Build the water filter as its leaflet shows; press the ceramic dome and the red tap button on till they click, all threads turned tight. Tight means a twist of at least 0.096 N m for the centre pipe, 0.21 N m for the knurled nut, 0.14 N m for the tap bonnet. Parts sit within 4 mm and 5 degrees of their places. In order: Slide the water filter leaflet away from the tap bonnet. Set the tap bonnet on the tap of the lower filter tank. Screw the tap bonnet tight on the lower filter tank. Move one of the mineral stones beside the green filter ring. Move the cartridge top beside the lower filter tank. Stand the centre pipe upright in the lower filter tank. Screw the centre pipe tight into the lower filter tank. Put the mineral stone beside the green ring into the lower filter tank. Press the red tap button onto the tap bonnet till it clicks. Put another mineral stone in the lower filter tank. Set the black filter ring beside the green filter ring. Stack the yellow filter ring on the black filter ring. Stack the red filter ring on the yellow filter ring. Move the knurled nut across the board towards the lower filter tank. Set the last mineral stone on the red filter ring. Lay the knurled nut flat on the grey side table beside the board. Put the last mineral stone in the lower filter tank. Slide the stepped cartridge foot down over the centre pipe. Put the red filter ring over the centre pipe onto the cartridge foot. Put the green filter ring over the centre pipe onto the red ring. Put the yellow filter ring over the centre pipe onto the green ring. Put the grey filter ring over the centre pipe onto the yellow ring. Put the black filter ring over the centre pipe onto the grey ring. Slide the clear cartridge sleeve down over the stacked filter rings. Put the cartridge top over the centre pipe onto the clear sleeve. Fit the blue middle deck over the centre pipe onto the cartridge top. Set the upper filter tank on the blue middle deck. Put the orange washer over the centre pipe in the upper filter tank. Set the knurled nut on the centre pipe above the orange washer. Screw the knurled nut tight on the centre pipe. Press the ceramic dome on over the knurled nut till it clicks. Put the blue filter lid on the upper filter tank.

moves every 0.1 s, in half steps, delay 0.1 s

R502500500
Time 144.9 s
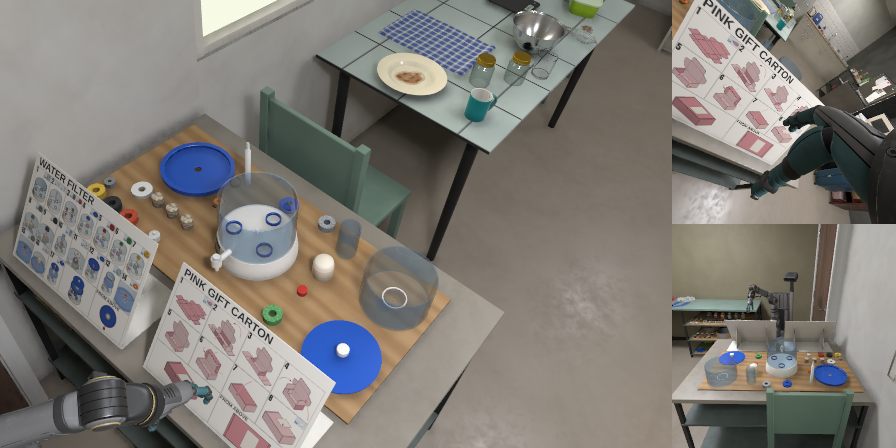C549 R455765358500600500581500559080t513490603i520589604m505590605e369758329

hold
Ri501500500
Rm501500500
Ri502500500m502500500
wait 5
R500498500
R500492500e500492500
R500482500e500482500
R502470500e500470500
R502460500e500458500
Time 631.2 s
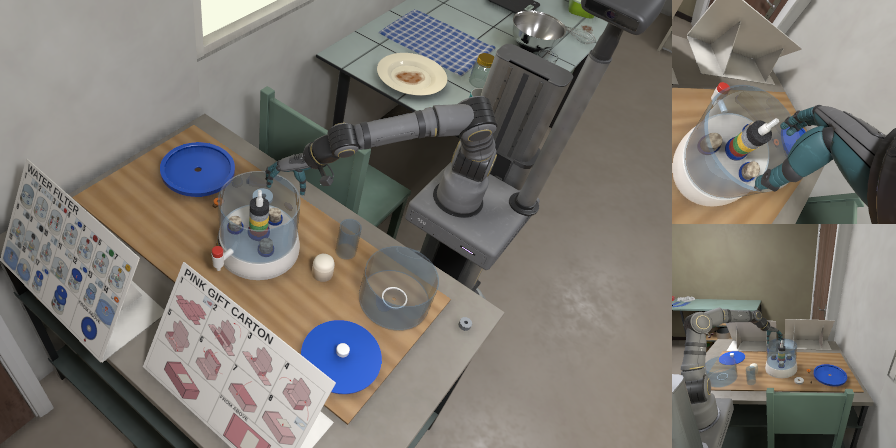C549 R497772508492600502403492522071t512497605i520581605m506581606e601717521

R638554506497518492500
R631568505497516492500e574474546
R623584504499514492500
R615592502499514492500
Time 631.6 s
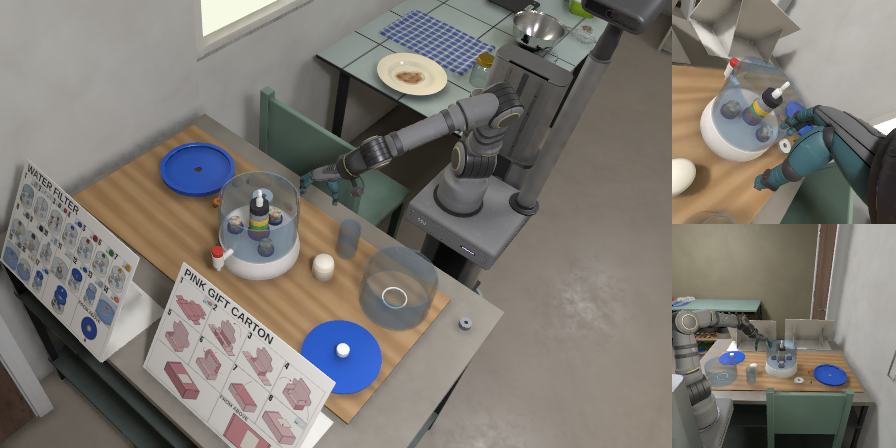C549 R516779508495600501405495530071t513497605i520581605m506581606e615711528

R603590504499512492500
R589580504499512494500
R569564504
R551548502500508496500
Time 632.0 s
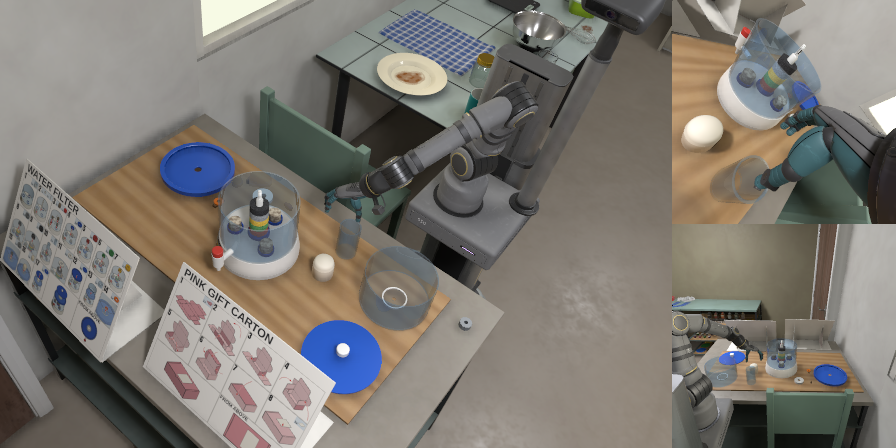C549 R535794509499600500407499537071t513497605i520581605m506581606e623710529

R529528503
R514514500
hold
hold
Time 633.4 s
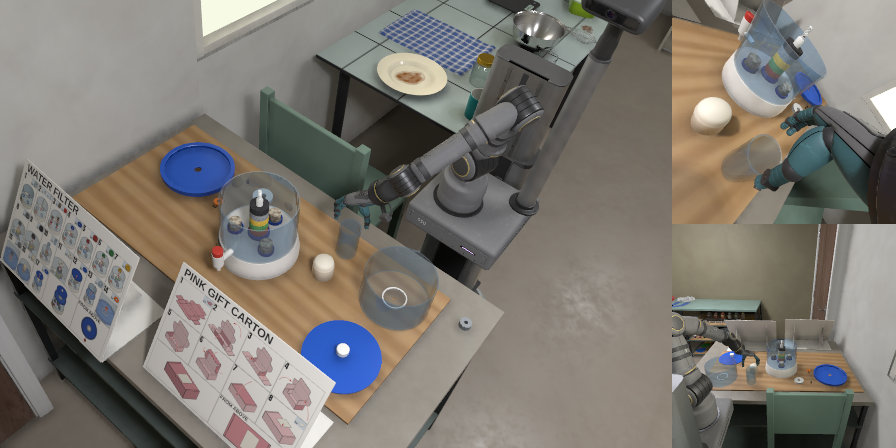C549 R540799509500600500408500540071t513497605i520581605m506581606e626711526

R500542500
R500544500
R500542500
R498532500
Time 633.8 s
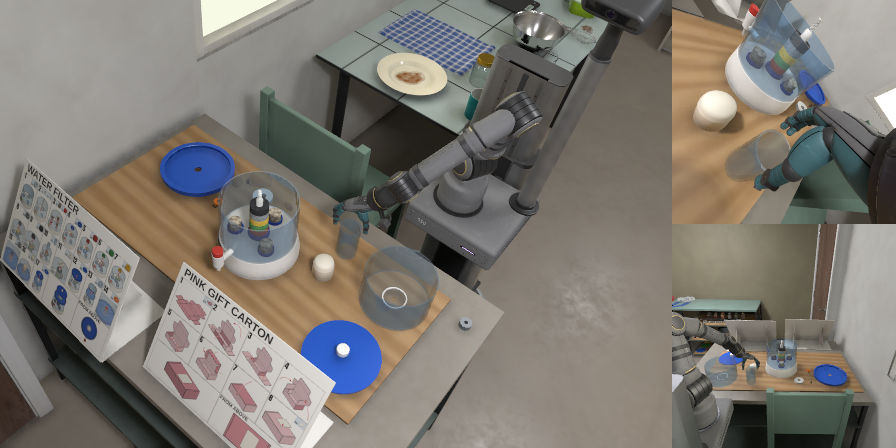C549 R540805508500600500408500539071t513497605i520581605m506581606e625713522

hold
hold
hold
R500500500
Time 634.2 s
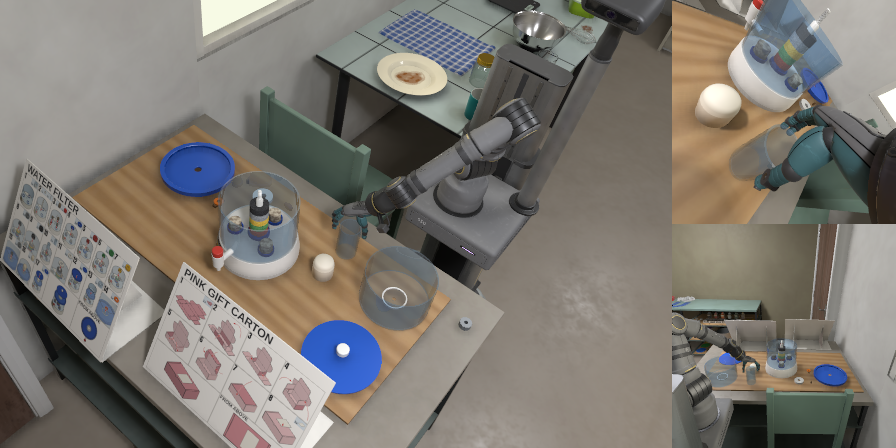C549 R540809508500600500408500539071t513497605i520581605m506581606e624714519

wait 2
Rt500502500i500497500m500498500
Rt500504500i500495500m500496500
Rt500504500i500495500m500496500
Rt500504500i500495500m500496500
Rt500504500i500495500m500495500
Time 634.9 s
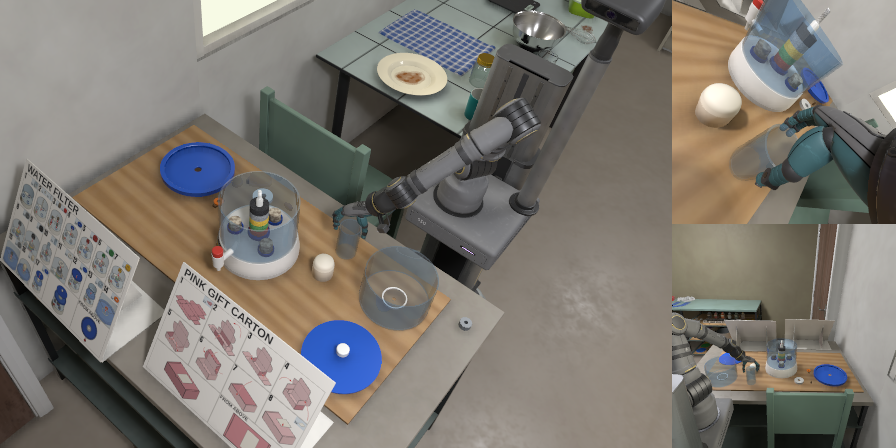C549 R540809508500600500408500539064t513501605i520576605m506578606e624714519

Rt500504500i500495500m500495500
Rt500504500i500495500m500495500
Rt500499500i499500500m500495500
Rt500501500i500499500m500499500
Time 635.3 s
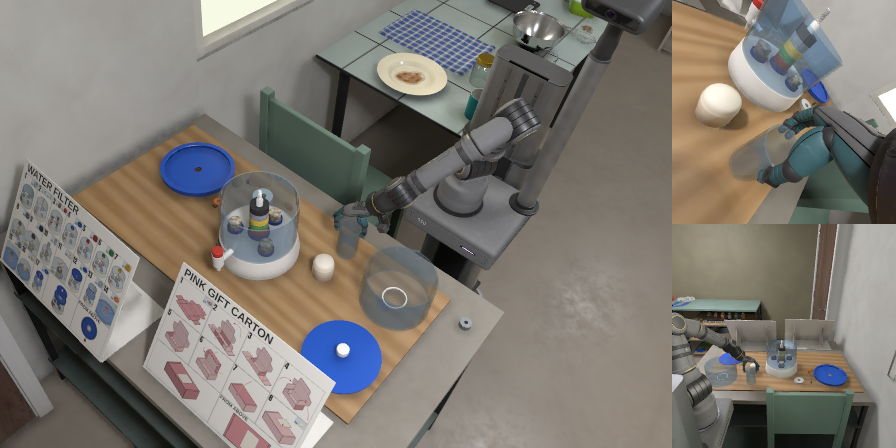C549 R540809508500600500408500539055t513504605i520571605m506572606e624714519

Rt500506500i500498500m500499499
Rt500511500i500495500m500497499
Rt500512500i499494500m500495499
hold
Rt501511500i499493500m500494499
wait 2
R496478500
R494456499
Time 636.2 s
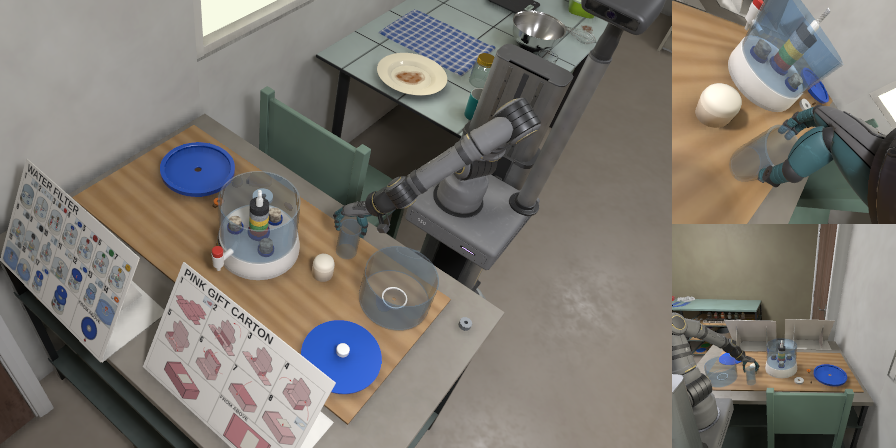C549 R540809508500600500408500539053t513505605i520571606m506571605e624714519

R480426498500496500500
R466406500500494500500
R448388500500490500500
R437378499500488500500e468478572
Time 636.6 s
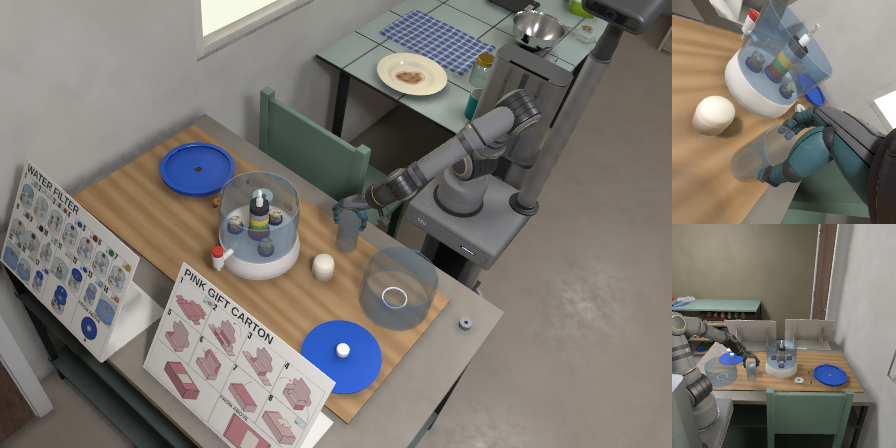C549 R538802508500600500408500538053t513505605i520571606m506571605e625711525

R429372498500486500500
R427370499500486500500
R426370501500486500500
R426368501500486500500
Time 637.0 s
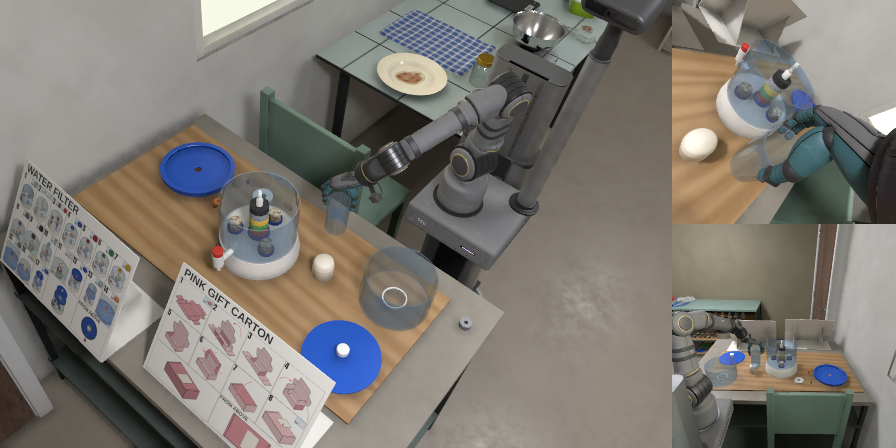C549 R528781508500600500405500531053t513505605i520571606m506571605e619708536

R419374499500484500500
R409386497500480500500
R390410493500476500500
R372434493500474500500
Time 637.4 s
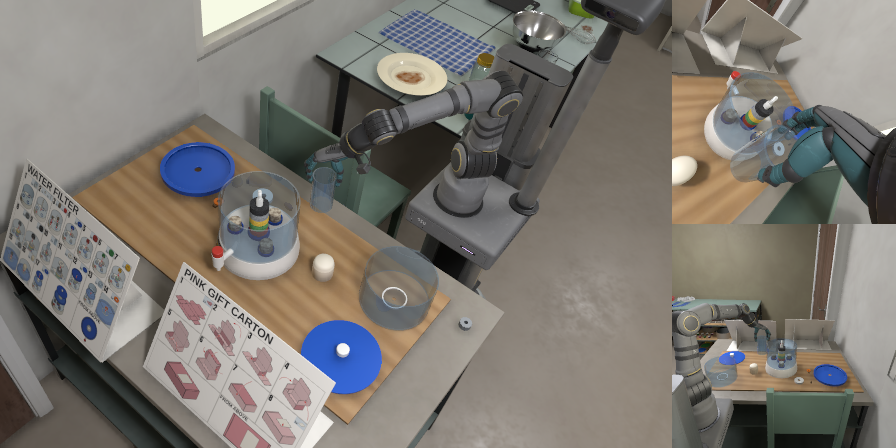C549 R516761508500600500403500524053t513505605i520571606m506571605e614709534

R359450497500472500500
R353462497500470500500
R355484499498470500500
R367512500498474500500
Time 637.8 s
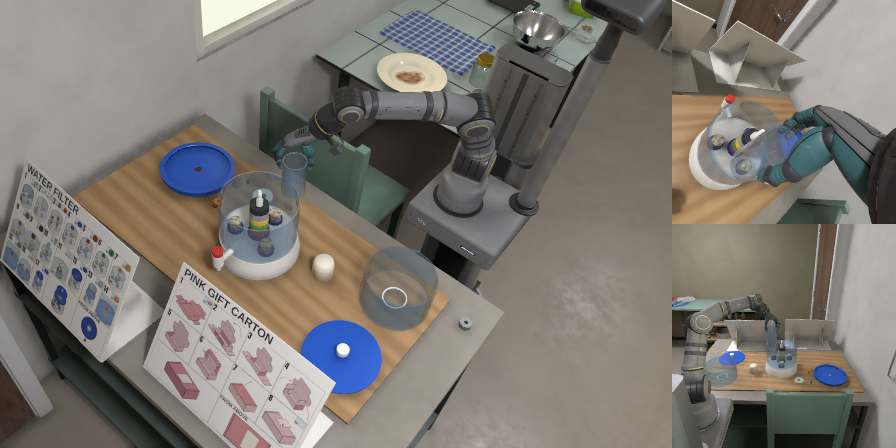C549 R496751507501600500400501510053t513505605i520571606m506571605e597717523

R404548503498480500500
R446574504
R478576505
R494564501
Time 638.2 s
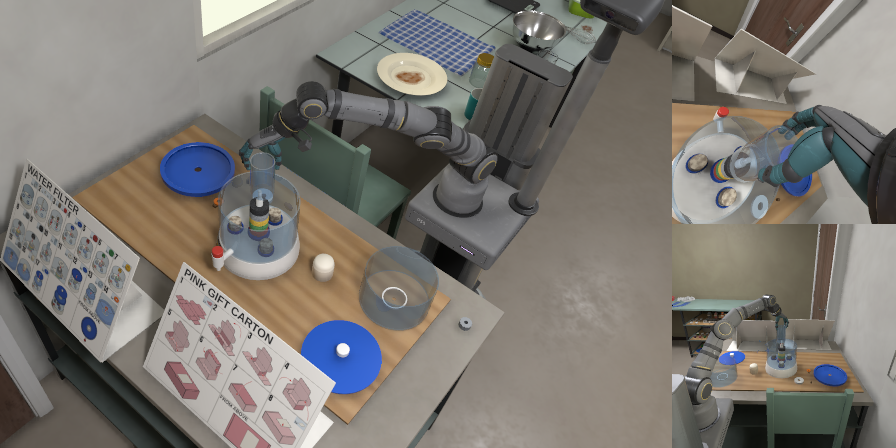C549 R479755507502600500400502497053t513505605i520570606m506571605e579729524

R498540500
R500522500
hold
hold
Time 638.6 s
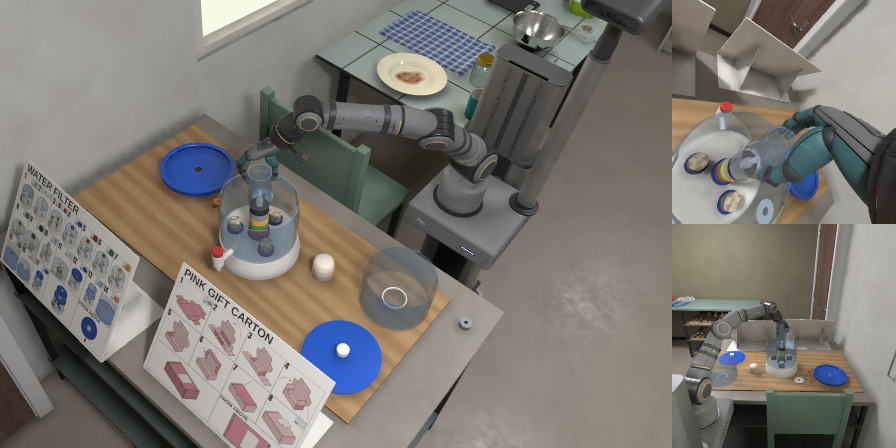C549 R478763507501600500400501497053t513505605i520570606m506571605e580728523

hold
hold
R500502500498500502500
R500508502
R500516500
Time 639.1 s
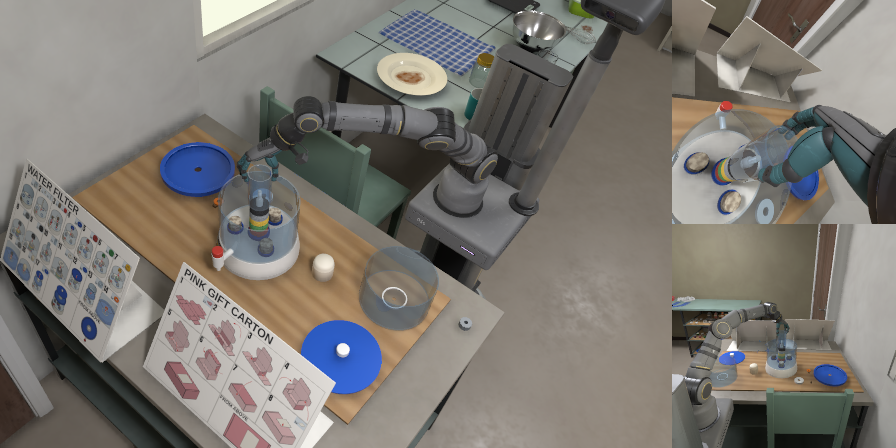C549 R478764507501600499400501497053t513505605i520570606m506571605e581728523

R500522500
R500518500
hold
hold
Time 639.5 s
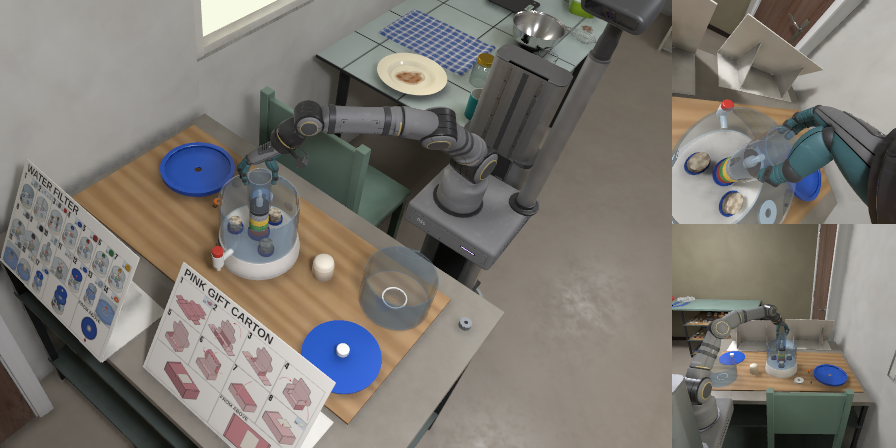C549 R478767507500600499400500497053t513505605i520570606m506571605e581727522

R500500500
Rt500512500i500495500m500495500
hold
R500502500
R500516500
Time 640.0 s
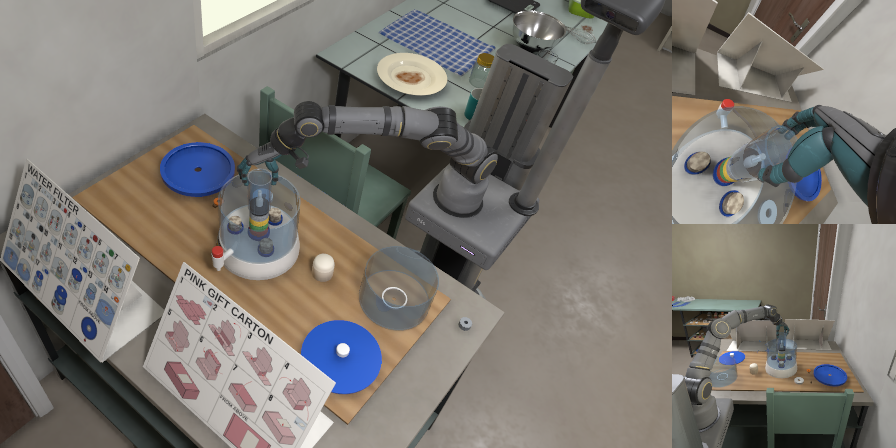C549 R478767507500600499400500497053t513505605i520571606m506572605e582727522

R500536500
R500554500
R500566500
R502572500
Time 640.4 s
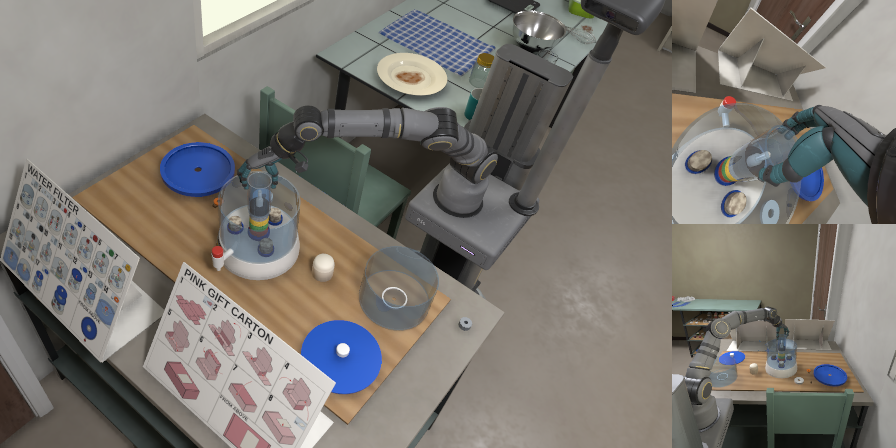C549 R478772507500600499400500497053t513505605i520571606m506572606e582727522

R502574500
R502572500
R500566500
R500552500
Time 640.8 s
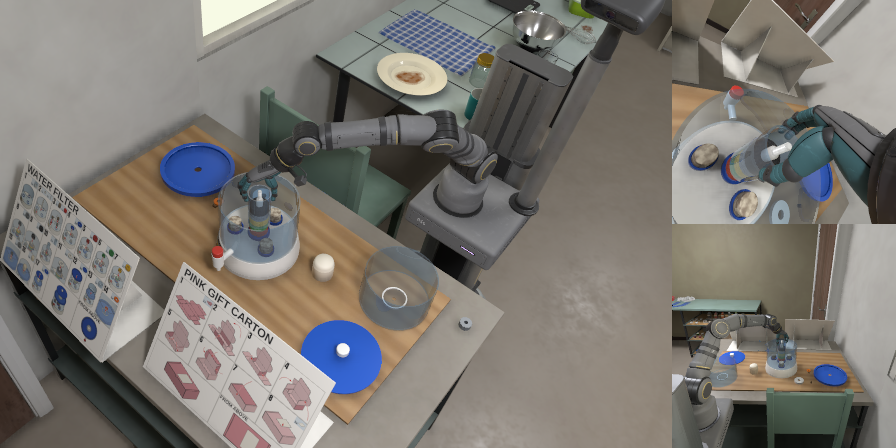C549 R478783507500600499400500497053t513505605i520571606m506572606e582728520

R500538500
R500526500
R500520500
hold
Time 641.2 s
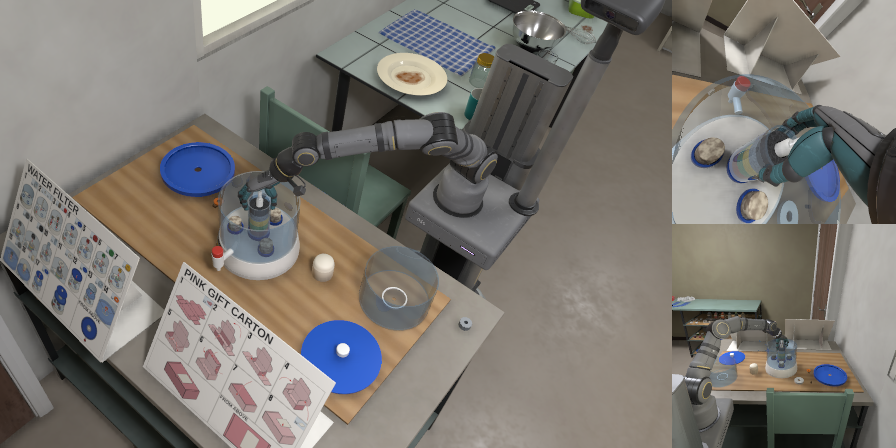C549 R478790507500600499400500497053t513505605i520571606m506572606e581729520

hold
hold
hold
R500500500500502500500t500508500i499495500m500496500
R500500500500504500500t500503500i500498500m500499500
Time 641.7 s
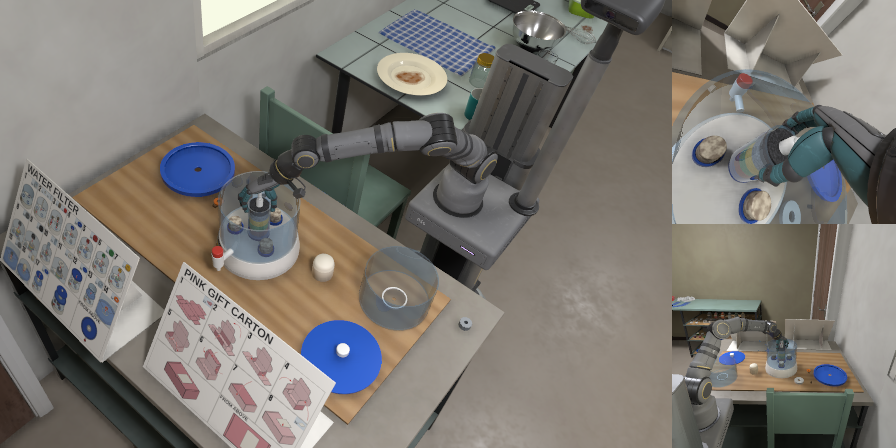C549 R478792507500600499400500497053t513505605i520571606m506572606e581730520

Rt500499500i500501500m500501500
R500496500t500499500m500501500
R498480500500500500500t500498500i500502500m500502500
R498458504500496500500t500498500i500503500m500503500
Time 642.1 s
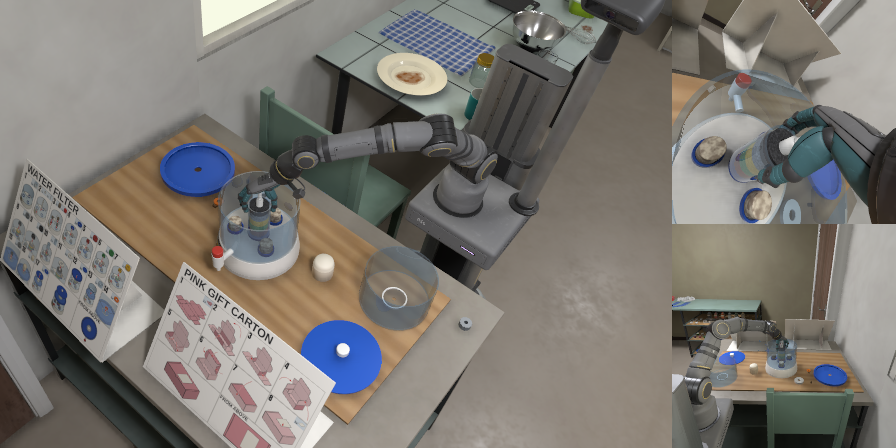C549 R478792507500600499400500498056t513503605i521572606m506573606e581730519

R499440526500488500500t500494500i500507500m500507500
R498430555500480500500t500494500i500507500m500507500
R499438591500470500500t500496500i500506500e497466563
R496450619500462500500t500499500
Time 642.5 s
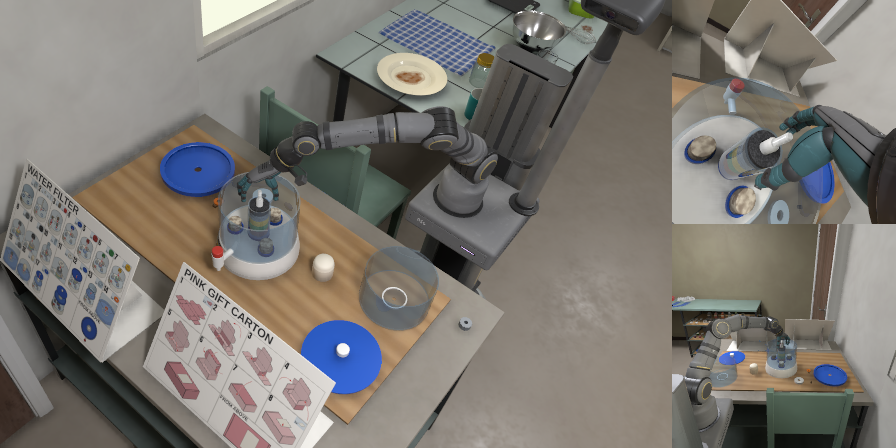C549 R478783511500600499400500492069t513497605i521579606m506580606e582727522

R496468639502456500500
R497484645502452500500i499500500
R498518635502454500500
R498554617500460502500
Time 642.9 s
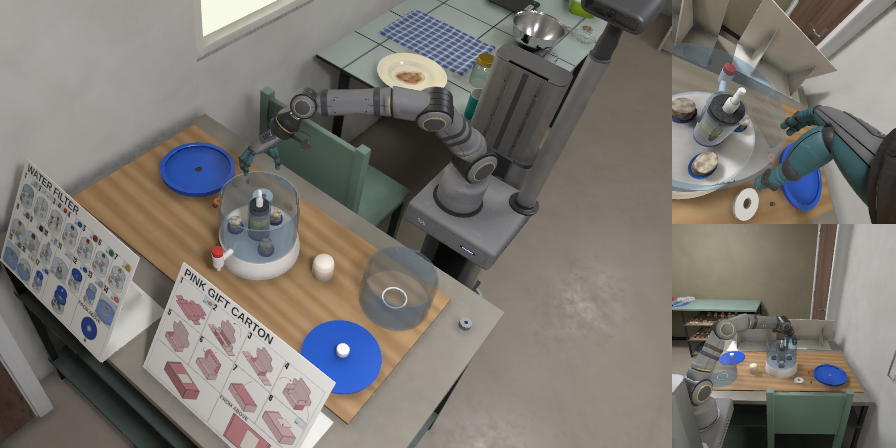C549 R478778532501600500405501470071t513497605i520581606m506581606e580723535

R498594589500470502500
R498622565500480502500
R499638546500484500500
R498644536500488500500
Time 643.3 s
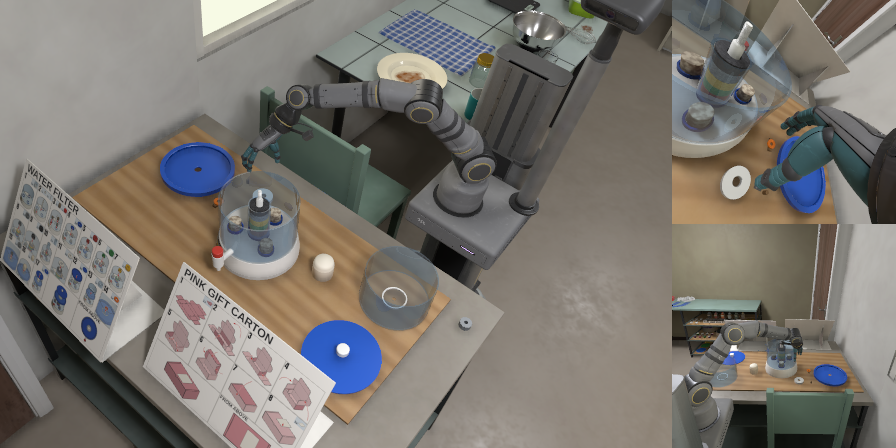C549 R478792546500600500411500454071t513497605i520581606m506581606e575726545

R500636532500490500500
R499618528500492500500
R501594522500494500500
R500570516500494500500
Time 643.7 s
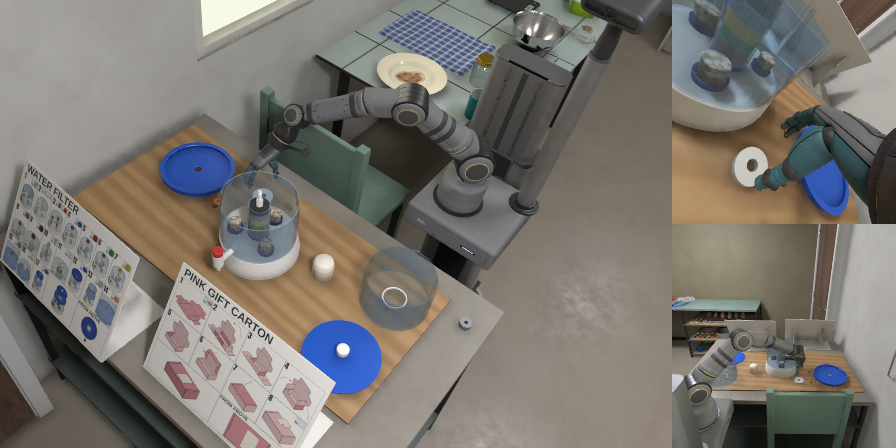C549 R478811551500600500414500450071t513497605i520581606m506581606e569733550

R499542508
hold
hold
hold
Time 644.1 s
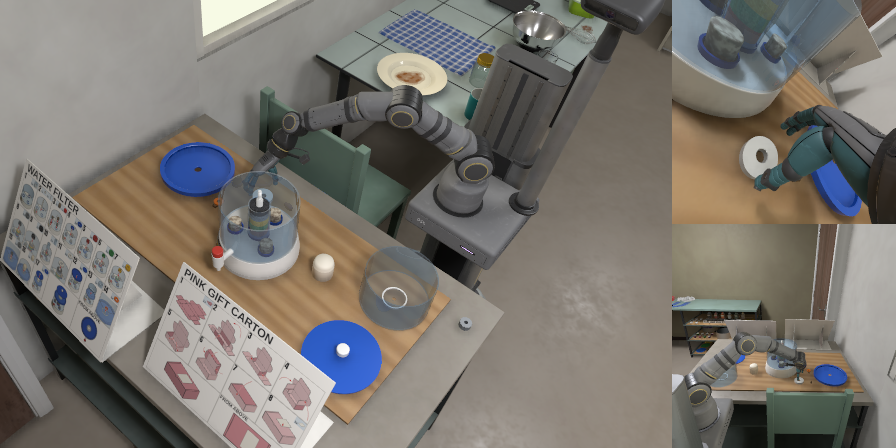C549 R478820553500600500415500448071t513497605i520581606m506581606e566737553

R500500500
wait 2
R502508500
R504520500
R504530500
R502536500
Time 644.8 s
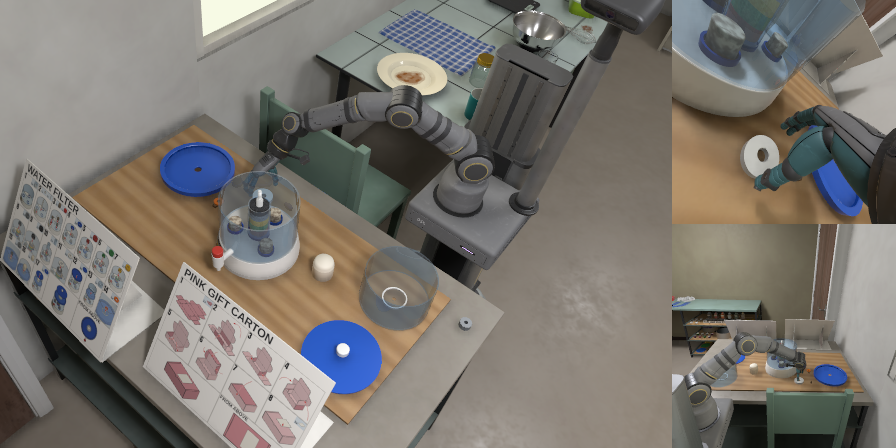C549 R478821553500600500415500448071t513497605i520581606m506581606e565738553

R502540500502500500500
R502540500
R500530498
hold
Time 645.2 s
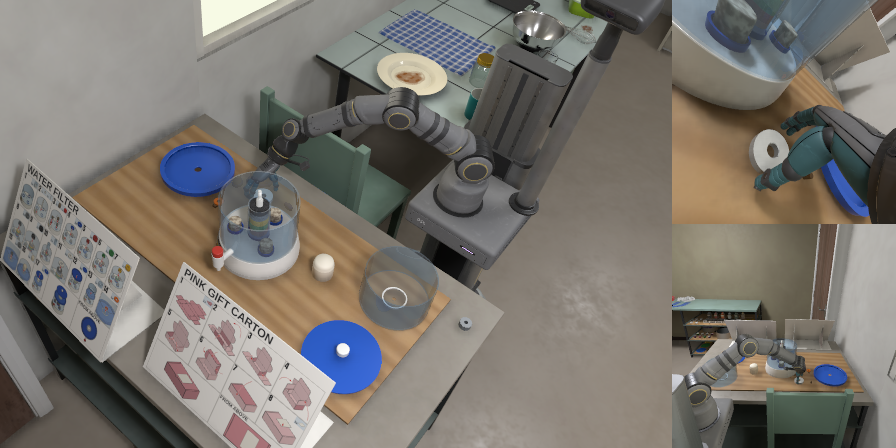C549 R478827553500600500415500448071t513497605i520581606m506581606e564740554

hold
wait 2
Rt500504500i500497500m500496500
hold
Ri500497500m500496500
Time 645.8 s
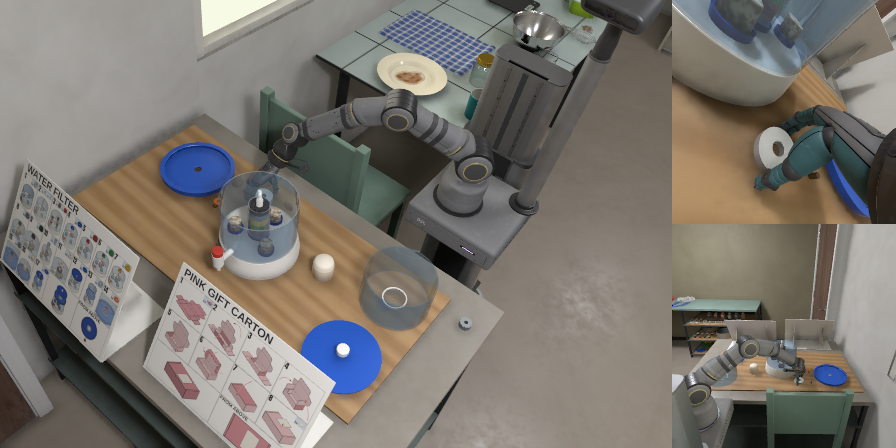C549 R478829553500600501415501448070t513498605i520580606m506580606e563741554

Rt500503500i500497500m500496500
Rt500503500m500496500
Rt500503500i500497500m500495500
Rt500503500i500497500m500495500
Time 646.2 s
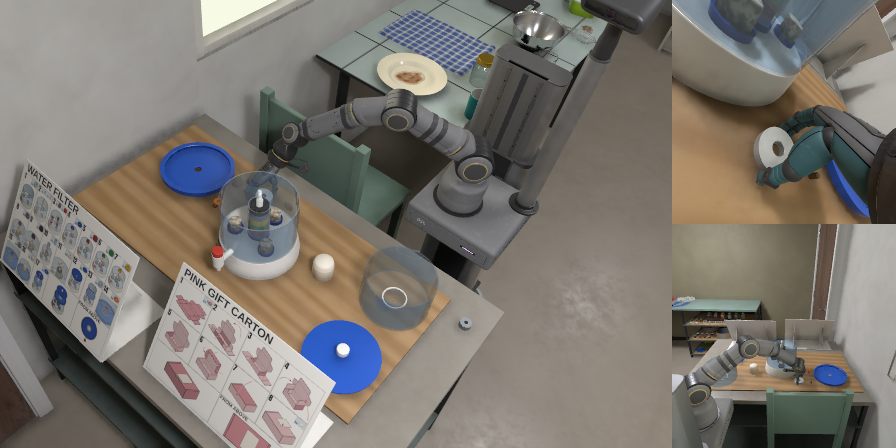C549 R478829553500600501415501448061t513502605i520576606m506575606e563741554

Rt500503500m500495500
Rt500498500i500497500m500500499
hold
Ri500497500
Ri500497499
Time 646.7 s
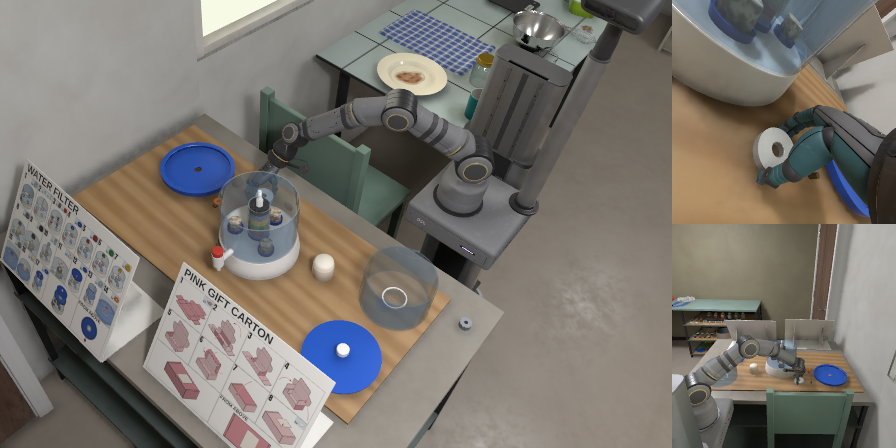C549 R478829553500600501415501448058t513502605i520572606m506573605e563741554

Rt500499500
Rt500501500i500501500m500499500
Rt500506500i500500501m500497500
Rt500509500i500498500m500496500
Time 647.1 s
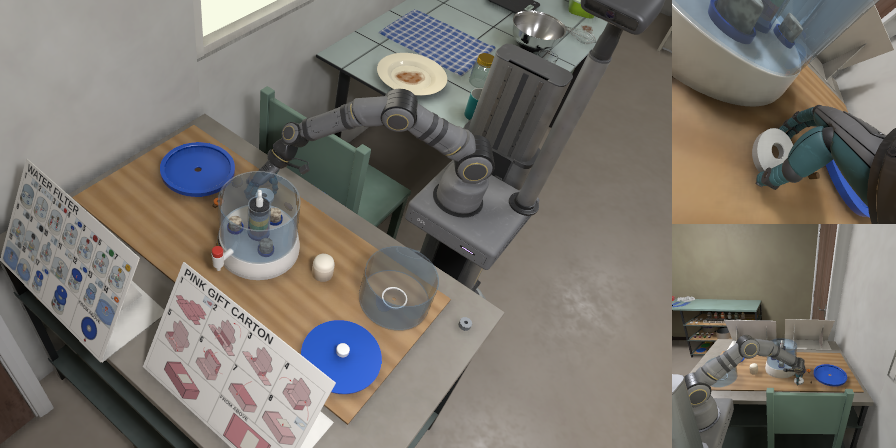C549 R478829553500600501415501448058t513501605i520571605m506573605e563741554

Ri500496500m500496500
Rt500507500i500495500m500495500
Ri500495500
Rt500508500
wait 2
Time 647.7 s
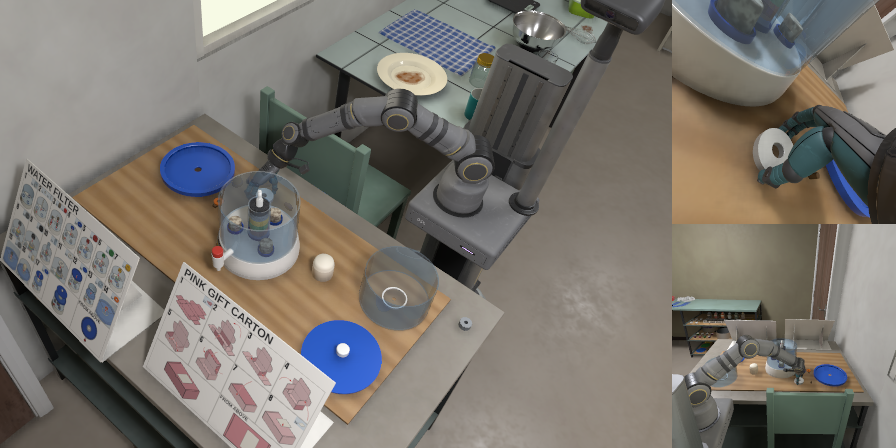C549 R478829553500600501415501448054t512503605i520570606m506571605e563741554

R500480500e505490491
R500458498e511480487
R499428494e520466482
R500404486e528458479
R500384482e533452476
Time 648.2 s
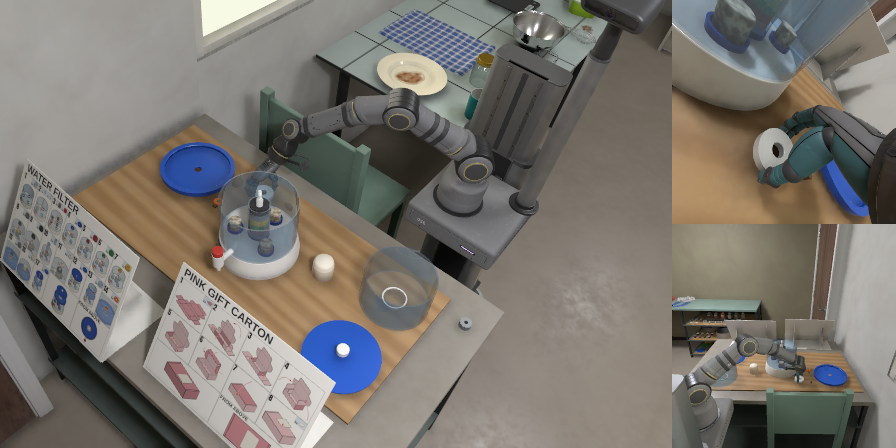C549 R478825553500600501415500448054t512504605i520570606m506571605e565739553

R501370478
R501364476
R501360474
R501360474
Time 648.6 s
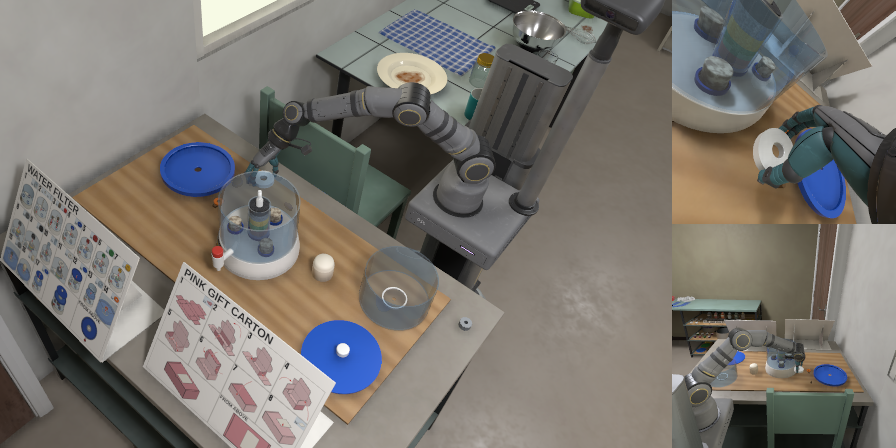C549 R478806550500600501415500448054t512504605i520570606m506571605e570731549

R500364470t501508500
R500376450
R499394426
R500418399
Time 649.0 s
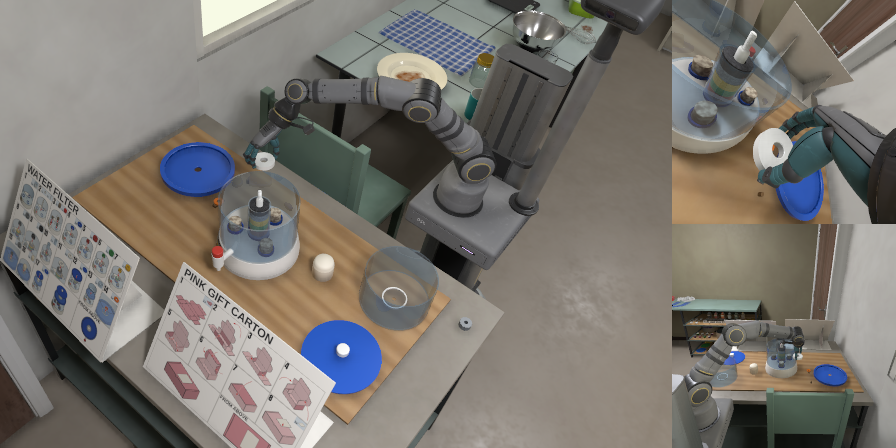C549 R478785545500600501415500448054t513503605i520570606m506571605e575726546

R502436381
R501450371
R502458367
R501472375
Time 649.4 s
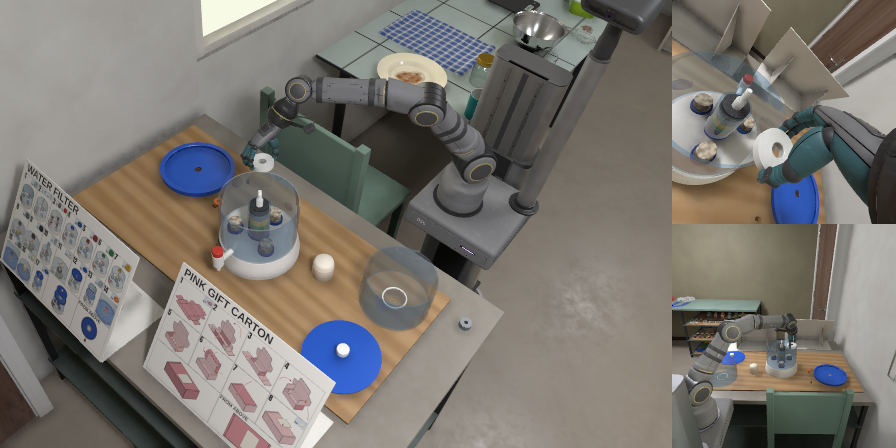C549 R478773529500600501415501448054t513503605i520570606m506571605e577725540

R501486389
R500504417
R499516444
R500518470
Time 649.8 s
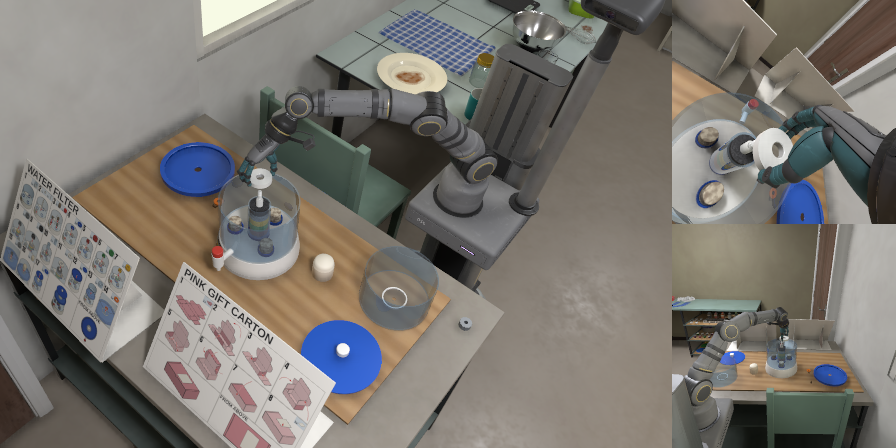C549 R478770511500600501415501448054t513503605i520570606m506571605e576727534

hold
hold
R500500498
hold
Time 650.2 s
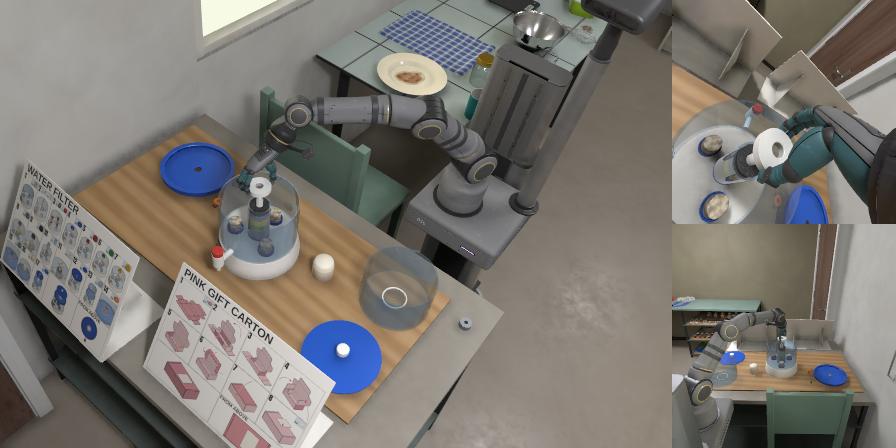C549 R478772507500600501415501448054t513503605i520570606m506571605e576728532

hold
R502514500502500502500
R502530500502500504500
R504542500
R502546500502500504500
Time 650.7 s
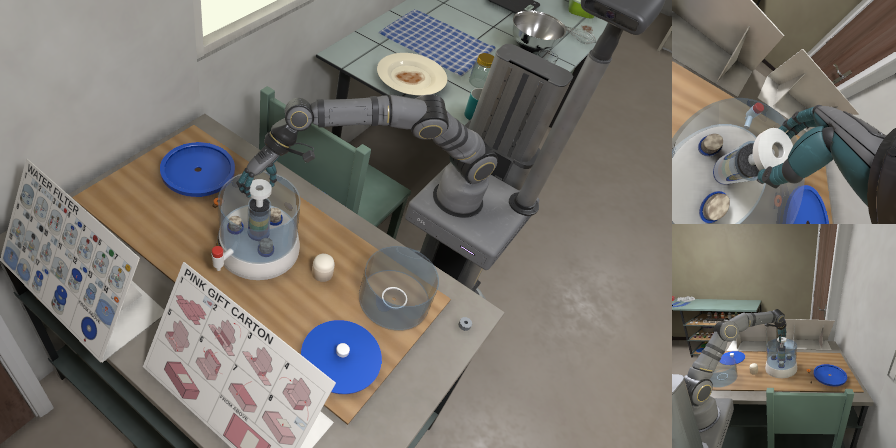C549 R478775507499600501415500448054t513503605i520570606m506571605e577727532

R502544500
R500542500
R500534500
R500528500
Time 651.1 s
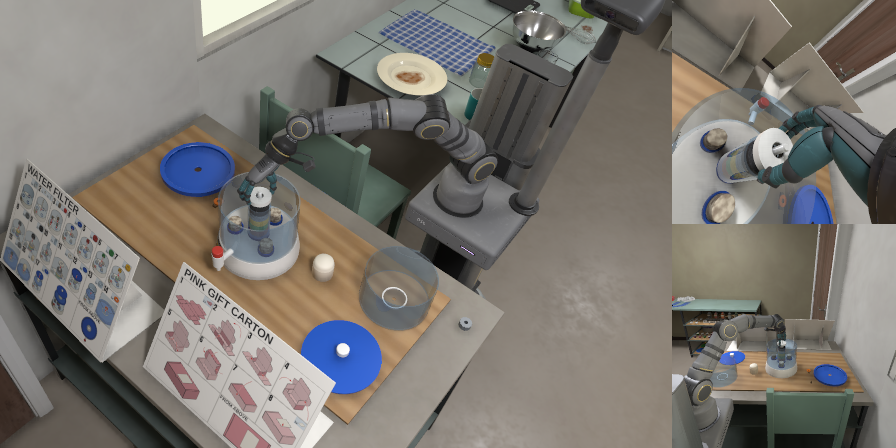C549 R478782507498600502415499448054t513503605i520570606m506571605e577727531

R500522500
R500520500
hold
hold
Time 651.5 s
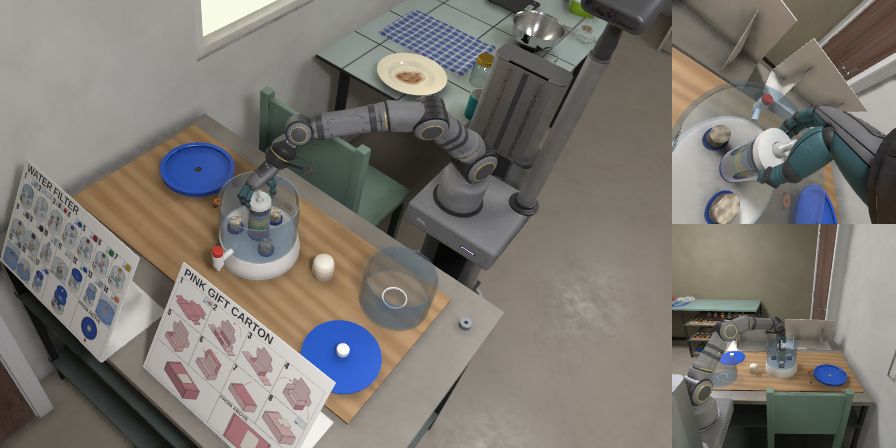C549 R478785507498600502415499448054t513503605i520570606m506571605e577727531

hold
hold
R500500500500502500500t501506500i499497499
Rt500502500i500499500m500499500
Rt500499500i500501500m500501500
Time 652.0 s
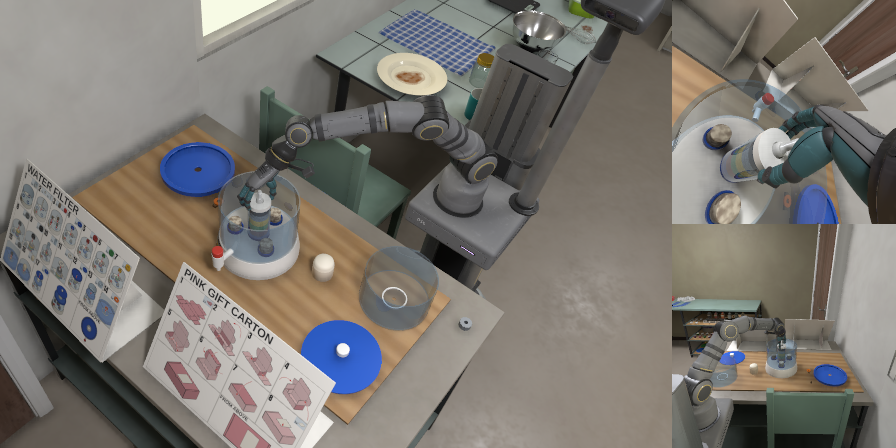C549 R478786507498600502415499448054t513503604i520570605m506571605e577727531

R500496500500502500500t500499500i500502500m500502500
R500480500500500500500t500498500i500502500m500502500
R498458502t500498500i500503500m500503500
R490442521498502502500t500495500i500507500m500507500
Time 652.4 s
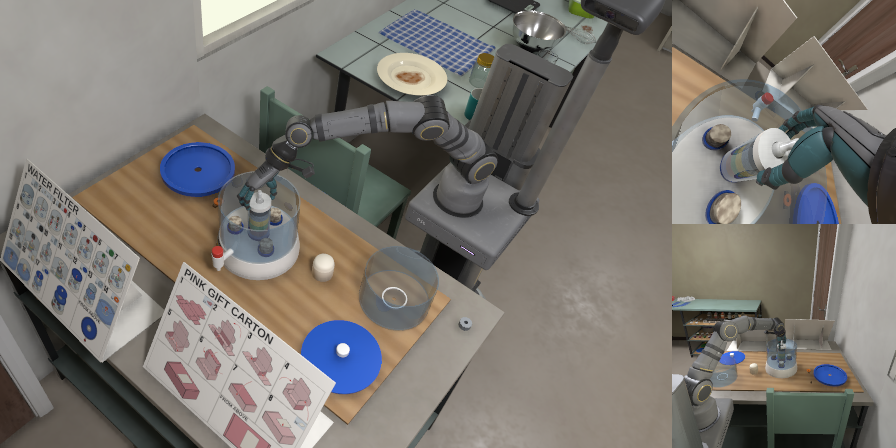C549 R478785507498600502414499449058t513501604i520572605m506572605e577727531

R483438546495508507500t500497500
R470454584491516513500t500499500
R461476613488524520500t500501500
R455498632487528524500e501488540
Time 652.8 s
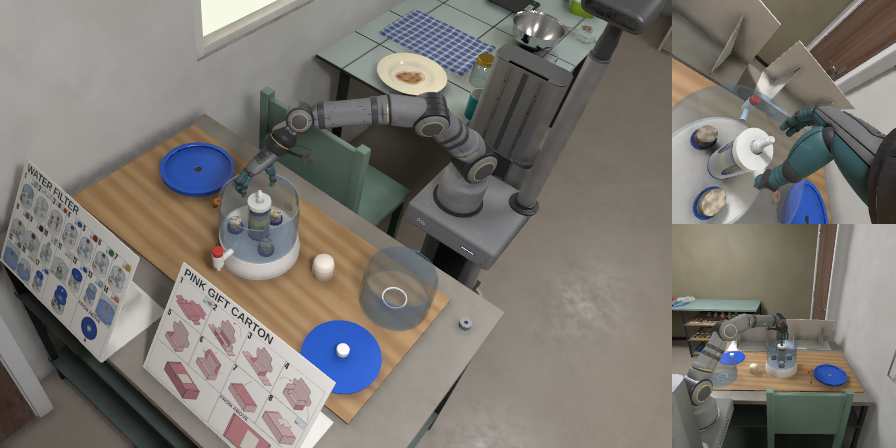C549 R476777513495600501413496451068t513498604i520579605m506579605e578726534

R452516637487530524500e495494543
R455544630489528523500e487504544
R458570622491526523500
R461590613492524521500
